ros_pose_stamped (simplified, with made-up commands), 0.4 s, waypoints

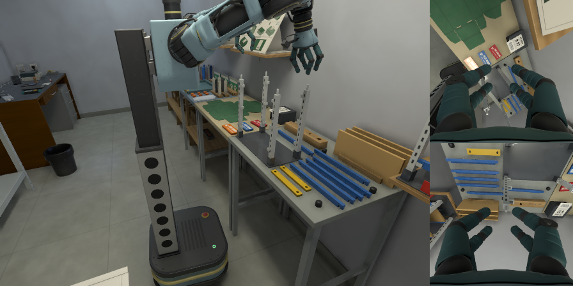R 509 -185 1190, 26 0 -96, -16 99 -5, 34, tips 19 -25 131, 19 25 131, -19 25 131, -19 -24 131. L 453 281 1220, 31 -1 -95, 89 -34 29, 32, tips 19 24 131, 19 -24 131, -19 -24 131, -19 23 131. Base. Camera -28 -949 1350, 20 86 -47, 97 -24 -3
right_pose: {position: {x: 0.5091, y: -0.1847, z: 1.1898}, orientation: {x: -0.081, y: 0.988, z: -0.012, w: 0.132}}
right_gripper: {position: 0.0342}
right_thumb: {thumb_x: 0.0186, thumb_y: -0.0250, thumb_z: 0.1312}
right_index: {index_x: 0.0186, index_y: 0.0255, index_z: 0.1312}
right_middle: {middle_x: -0.0186, middle_y: 0.0248, middle_z: 0.1310}
right_ring: {ring_x: -0.0186, ring_y: -0.0245, ring_z: 0.1306}
left_pose: {position: {x: 0.4531, y: 0.2809, z: 1.2200}, orientation: {x: 0.810, y: 0.566, z: 0.125, w: 0.091}}
left_gripper: {position: 0.0316}
left_thumb: {thumb_x: 0.0187, thumb_y: 0.0239, thumb_z: 0.1311}
left_index: {index_x: 0.0186, index_y: -0.0239, index_z: 0.1309}
left_middle: {middle_x: -0.0186, middle_y: -0.0237, middle_z: 0.1310}
left_ring: {ring_x: -0.0186, ring_y: 0.0235, ring_z: 0.1311}
base: {forward: 0.0000, left: 0.0000, turn_left: 0.000}

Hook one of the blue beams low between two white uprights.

right_pose: {position: {x: 0.5084, y: -0.1855, z: 1.1901}, orientation: {x: -0.081, y: 0.988, z: -0.012, w: 0.132}}
right_gripper: {position: 0.0340}
right_thumb: {thumb_x: 0.0187, thumb_y: -0.0255, thumb_z: 0.1313}
right_index: {index_x: 0.0186, index_y: 0.0259, index_z: 0.1311}
right_middle: {middle_x: -0.0186, middle_y: 0.0241, middle_z: 0.1310}
right_ring: {ring_x: -0.0186, ring_y: -0.0238, ring_z: 0.1309}
left_pose: {position: {x: 0.4523, y: 0.2800, z: 1.2207}, orientation: {x: 0.810, y: 0.566, z: 0.126, w: 0.091}}
left_gripper: {position: 0.0318}
left_thumb: {thumb_x: 0.0188, thumb_y: 0.0238, thumb_z: 0.1311}
left_index: {index_x: 0.0186, index_y: -0.0242, index_z: 0.1309}
left_middle: {middle_x: -0.0186, middle_y: -0.0236, middle_z: 0.1305}
left_ring: {ring_x: -0.0186, ring_y: 0.0237, ring_z: 0.1311}
base: {forward: 0.0164, left: 0.1036, turn_left: 0.065}
